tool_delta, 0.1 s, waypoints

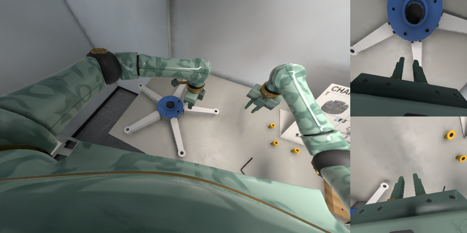R 371 492 300, 0 100 0, 74 0 -67, 24. L 81 489 323, 0 100 0, 43 0 90, 24. Base. Camera 617, 0 89 46, 100 0 0

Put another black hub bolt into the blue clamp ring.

R500501501 L500501500500500501500 B502486480
